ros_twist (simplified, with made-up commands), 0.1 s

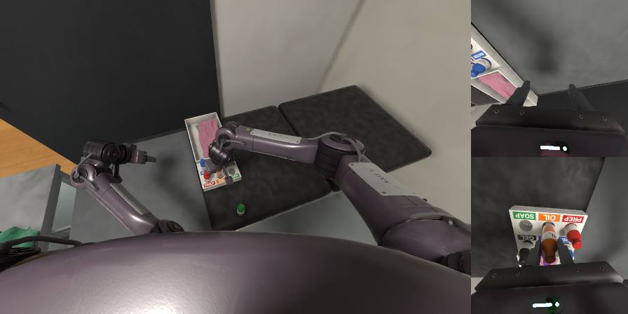R 473 79 111, 23 13 -97, -49 87 0, 31. L 482 390 173, 42 -4 -91, 9 100 0, 78. Base. Camera 124 2 779, 52 0 -85, 1 -100 0

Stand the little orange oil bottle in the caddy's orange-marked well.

right_twist: {linear: {x: 0.001, y: -0.005, z: -0.013}, angular: {x: 0.00, y: 0.00, z: 0.00}}
right_gripper: {position: 0.028}
left_twist: {linear: {x: 0.000, y: 0.000, z: 0.000}, angular: {x: 0.00, y: 0.00, z: 0.00}}
left_gripper: {position: 0.078}
cmd_vel: {linear: {x: 0.000, y: 0.000}, angular: {z: 0.00}}
